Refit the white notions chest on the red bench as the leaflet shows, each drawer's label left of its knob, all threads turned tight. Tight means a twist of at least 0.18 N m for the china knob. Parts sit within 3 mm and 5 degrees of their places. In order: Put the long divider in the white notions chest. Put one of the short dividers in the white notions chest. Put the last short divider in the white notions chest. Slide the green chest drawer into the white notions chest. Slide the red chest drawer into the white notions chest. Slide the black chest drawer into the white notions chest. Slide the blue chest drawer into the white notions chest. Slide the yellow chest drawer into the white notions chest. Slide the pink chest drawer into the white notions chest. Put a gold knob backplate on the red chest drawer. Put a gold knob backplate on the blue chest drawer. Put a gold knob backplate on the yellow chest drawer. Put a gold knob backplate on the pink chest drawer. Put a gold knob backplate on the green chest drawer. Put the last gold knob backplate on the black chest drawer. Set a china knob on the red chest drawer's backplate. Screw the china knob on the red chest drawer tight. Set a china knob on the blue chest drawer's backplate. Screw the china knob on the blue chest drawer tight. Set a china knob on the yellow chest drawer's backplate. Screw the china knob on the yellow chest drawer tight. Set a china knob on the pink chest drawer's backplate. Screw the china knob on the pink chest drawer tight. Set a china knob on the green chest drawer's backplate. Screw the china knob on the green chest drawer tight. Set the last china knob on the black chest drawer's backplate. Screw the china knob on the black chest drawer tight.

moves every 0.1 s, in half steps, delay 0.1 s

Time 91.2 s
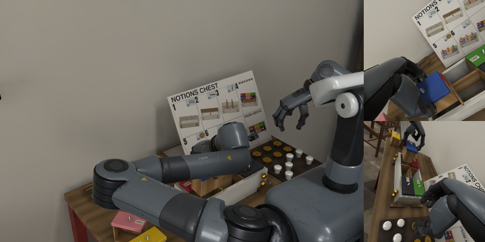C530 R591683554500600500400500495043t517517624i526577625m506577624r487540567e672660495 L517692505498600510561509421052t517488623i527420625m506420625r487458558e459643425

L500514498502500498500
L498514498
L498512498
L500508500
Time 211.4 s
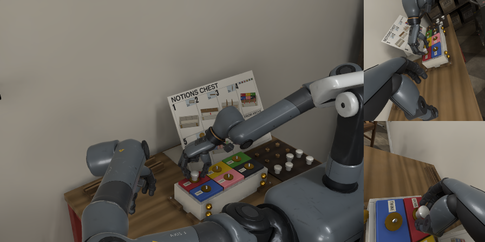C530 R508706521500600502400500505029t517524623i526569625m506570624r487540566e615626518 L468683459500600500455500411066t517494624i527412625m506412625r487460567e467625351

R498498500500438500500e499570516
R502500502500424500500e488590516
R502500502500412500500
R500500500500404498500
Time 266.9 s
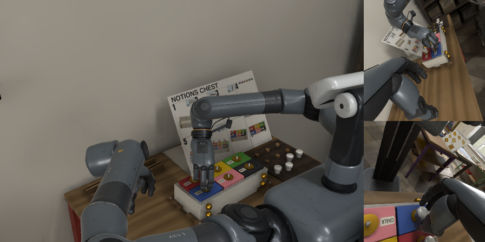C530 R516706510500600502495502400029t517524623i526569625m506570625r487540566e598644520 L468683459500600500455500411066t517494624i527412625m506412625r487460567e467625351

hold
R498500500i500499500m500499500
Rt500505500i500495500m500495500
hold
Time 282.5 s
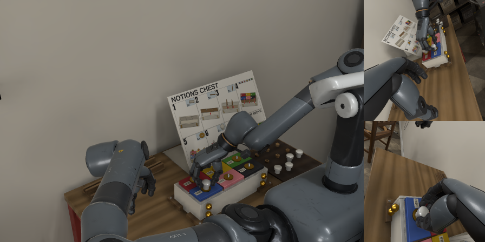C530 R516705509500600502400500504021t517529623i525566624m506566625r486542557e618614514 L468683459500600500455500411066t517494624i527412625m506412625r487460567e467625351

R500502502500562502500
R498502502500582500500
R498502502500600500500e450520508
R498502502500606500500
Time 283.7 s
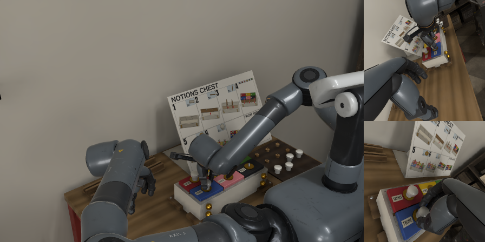C530 R515705509499600502533498594020t515529623i525565624m506567625r486542557e587627513 L468683459500600500455500411066t517494624i527412625m506412625r487460567e467625351

R502500500
Rt505508499m500495498
Rt504507499i500498500m500496498
R502500500500496500500t502503499i500499500m500498499
R500500500500490500500t499500500i500501500m500501500
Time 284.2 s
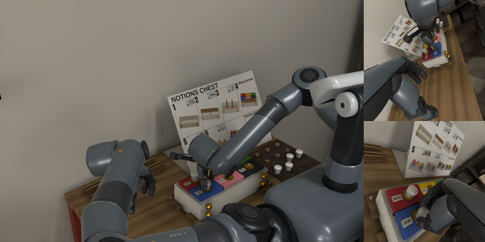C530 R515705509499600502532498595021t516529624i525565624m506566625r486542557e587627513 L468683459500600500455500411066t517494624i527412625m506412625r487460567e467625351

R500500500500468500500t499499500
R500500500500444500500t500499500i500502500m500502500e540486511
R502500500500422500500t500498500i500502500m500503500
R502498500500404500500i500502500e581486519
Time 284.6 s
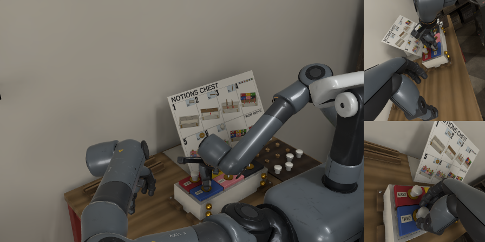C530 R515705509499600502501498600025t515527624i525567624m506568625r486542557e592625514 L468683459500600500455500411066t517494624i527412625m506412625r487460567e467625351

R502500500498398500500t500498499i500501500
R502500500498396500500e594498513
R502500500500394500500
R502498500500396500500t499500500e576494500
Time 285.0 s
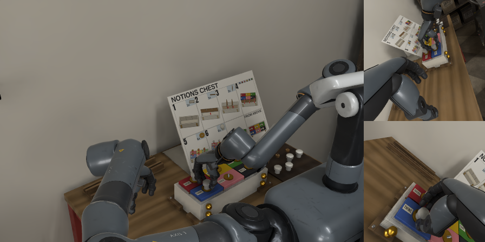C530 R516705509500600502431499572029t515524623i525568624m506570625r486542557e610623517 L468683459500600500455500411066t517494624i527412625m506412625r487460567e467625351

R500498500500426502500
R498498500500468502500t500500501r500499503
Rr500499505
Rt501500500r500499504
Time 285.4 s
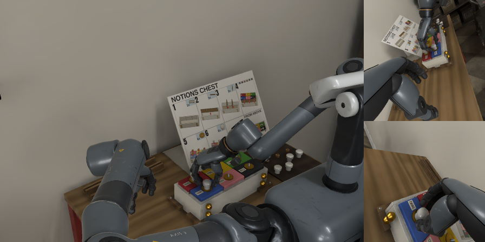C530 R516705509500600503407498536029t515524623i525568624m506570625r487542558e620623517 L468683459500600500455500411066t517494624i527412625m506412625r487460567e467625351

Rt502501500m500499500r500499507
Ri500496500m500495500r500499506
hold
Ri500496500m500495500
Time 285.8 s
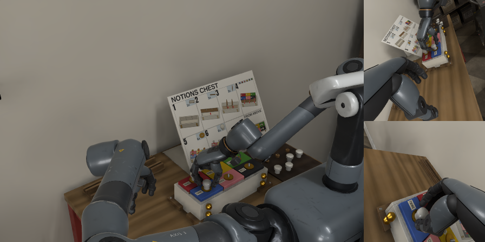C530 R516705509499600503407498536026t516524624i525566624m506567625r487540566e620623517 L468683459500600500455500411066t517494624i527412625m506412625r487460567e467625351

Ri500496500m500495500
Ri500496500m500495500
Rt500502500i500499500m500499500
R502500500t501514497i500495499m500495498r500500499
Rt502525492i499490496m500491495r500500497
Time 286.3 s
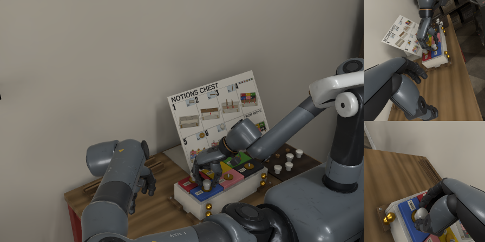C530 R516705509499600503407498536023t517523624i525563625m506563625r487540567e620623517 L468683459500600500455500411066t517494624i527412625m506412625r487460567e467625351

Rt503531489i499486495m500487493
Rt503529490r500500497
R500500500498504500500t504529490i499485495m500485494r500500497
R500498500498508500500r500500497
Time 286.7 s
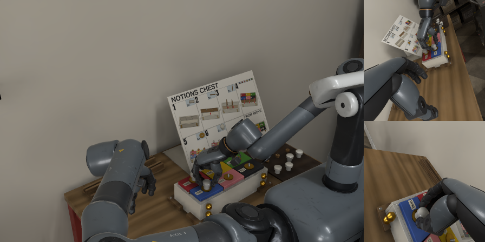C530 R516705509499600503407498536019t516527623i525563624m506563624r487540564e620623517 L468683459500600500455500411066t517494624i527412625m506412625r487460567e467625351

R500498500500522500500r500500497
R500500500500536500500
R500500500500544500500m500485493r500501497e476500501
R502500500500546500500
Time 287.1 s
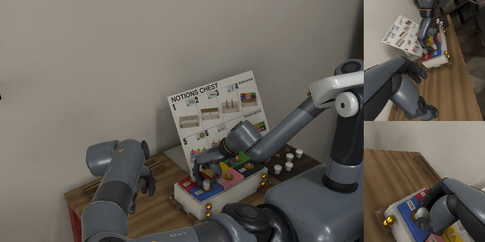C530 R516705509499600502414499551019t515527623i525562624m506563625r487540560e619624518 L468683459500600500455500411066t517494624i527412625m506412625r487460567e467625351

R502500500500546500500
R502500500500546500500t507529490m500484493r500501498
R502500500500546500500e460498497
R502500500500546498500
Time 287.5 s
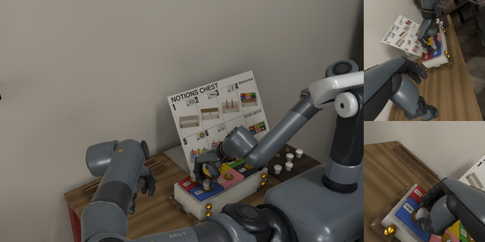C530 R516705509499600502436498577019t513527623i525561624m506564625r487542557e612624518 L468683459500600500455500411066t517494624i527412625m506412625r487460567e467625351

R502502500500546498500
R502502500500546500500t510529489m500483492r500501500
R504502498500534500500
Re484494495
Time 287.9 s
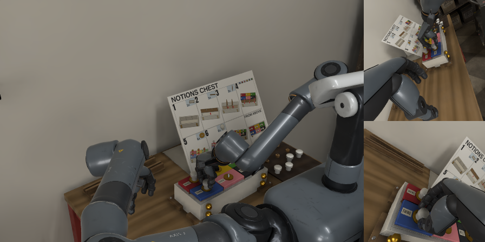C530 R515705509499600502465498594019t511527623i525561624m506564625r486542556e603624517 L468683459500600500455500411066t517494624i527412625m506412625r487460567e467625351

Rt513529490
R504500498
Rt511526492i499488496m500484493
R502500498498490498500t506512497i500495498m500493497
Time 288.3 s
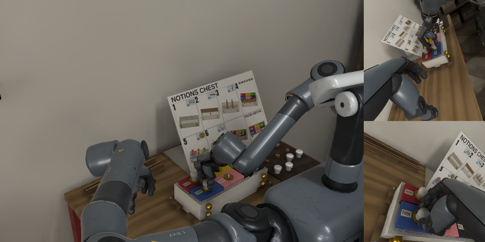C530 R515705509499600502471497596018t512528623i525561624m506564625r486543556e601624516 L468683459500600500455500411066t517494624i527412625m506412625r487460567e467625351

R502500498498476498500t499500500i500501500m500501500
R502500498500466500500t499499500
R500500498500464500500t499499500i500501500m500501500
R500500500500474500500t500499500i500502500m500502500
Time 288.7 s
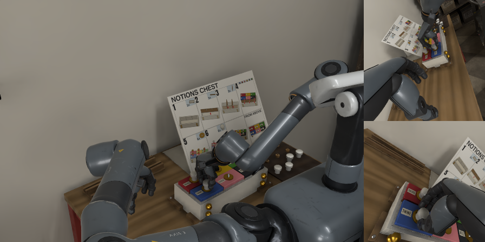C530 R515705509499600502457498590023t511525623i525563625m506566625r486543556e605624517 L468683459500600500455500411066t517494624i527412625m506412625r487460567e467625351

R498500500t500497500i500503500m500504500
Rt503495500i501508500m500506500r500498504
Rt504497500i501506500m500504499r500497506 L498500498
Rt504500500r500498507 L500500498
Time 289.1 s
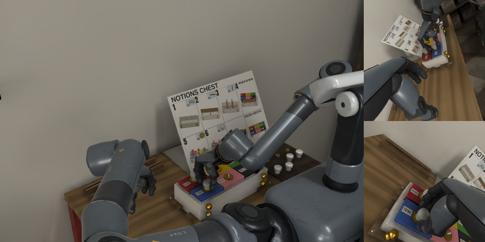C530 R515705509500600502447498585030t512522623i525567625m506570625r486543557e608624518 L468683459500600500455500411066t517494624i527412625m506412625r487460567e467625351

Rt503503500i500499500m500498500r500499507
Rt502505500m500498500r500500504
R502500500500502500500t501501500i500499500m500499500r500500503
R504500500t501500500r500500501
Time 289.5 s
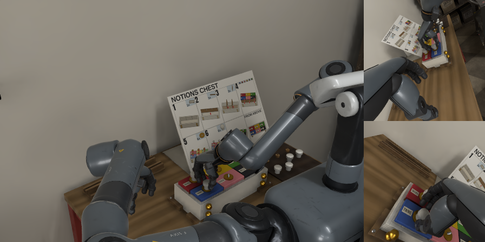C530 R515705509499600502447498585030t516523623i526570625m506570625r487540566e608624518 L468683459500600500455500411066t517494624i527412625m506412625r487460567e467625351

hold
hold
Ri500499500m500499500 L500500502
Rt500504500i500495500m500495500
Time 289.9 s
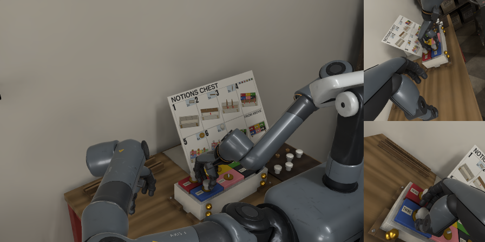C530 R516705509499600502448498585030t517524623i526569625m506570624r487540567e608624518 L468683459500600500455500411066t517494624i527412625m506412625r487460567e467625351

hold
Ri500495500m500495500
Rt500499500i500495500m500498500
Ri500495500m500500499
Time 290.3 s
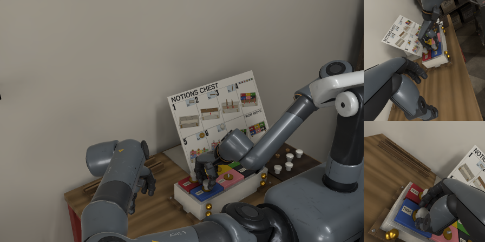C530 R516705509499600502447498585023t517526624i525564625m506566625r487540567e608624518 L468683459500600500455500411066t517494624i527412625m506412625r487460567e467625351

Rt500503499i500499499m500498499
Rt501515497i500495498m500493498r500500498
Rt502522494i499492497m500490497r500500497
R502500500500504500500t501519495m500491497
R502500502498508500500t501520494i499491497m500490496r500500497
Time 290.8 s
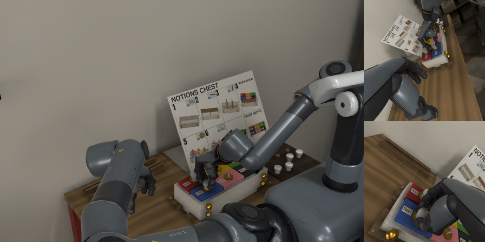C530 R516705509499600502447498585019t517528623i525562624m506565624r487540565e608624518 L468683459500600500455500411066t517494624i527412625m506412625r487460567e467625351

R502500502498522500500t502520494m500489496r500500497e482494495
R502500502500536500500t503523492i499489496m500488495r500500497
R502500500500544500500t504526490i499488496m500486494r500500497
R502500500500546500500t506528490m500485494r500500497
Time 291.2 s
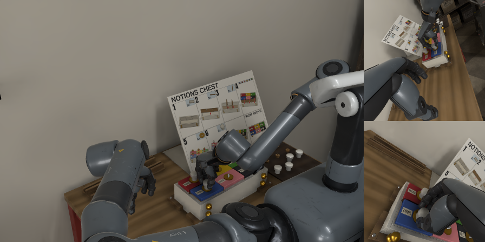C530 R516705509499600501461498592019t515528623i525561624m506565625r487540561e604623517 L468683459500600500455500411066t517494624i527412625m506412625r487460567e467625351

R502502500500546500500m500484493
R502502500500546498500t509527490r500501498e458502489
R504502500500546498500t511527490
R504500500500548498500
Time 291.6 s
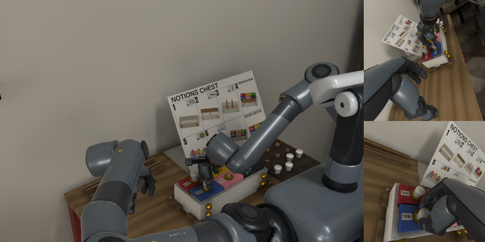C530 R515705509499600501494499600018t511529623i525560624m506566625r487541558e595625515 L468683459500600500455500411066t517494624i527412625m506412625r487460567e467625351

R504500498500534500500t513527490r500501499
hold
hold
R504500498500488498500t512525492i499491497m500484493r500501499 L504498498
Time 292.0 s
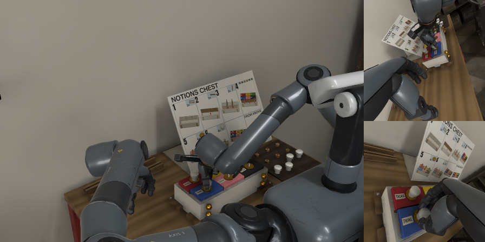C530 R515705509499600502517498599018t511529623i525560624m506566625r487542557e590626514 L468683459500600500455500411066t517494624i527412625m506412625r487460567e467625351

R504502500500472498500t503511497i500497499m500493497
R502502500498464500500t495499500i500501500m500501500r500499500e528490507
R502500500498466500500t494499499i500502500r500499501
R502500500500478500500t494498499i500502500m500502500
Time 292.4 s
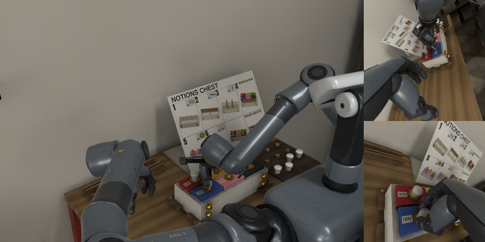C530 R515705509499600502500498600019t516528623i525561624m506566624r486542556e594625515 L468683459500600500455500411066t517494624i527412625m506412625r487460567e467625351

R500502500t496498499i500502500m500502500 L500500500
Rt498497500i500504500m500504500
Rt502496500i501508500m500504500r500499504
Rt504497501i501507501m500502500r500499505
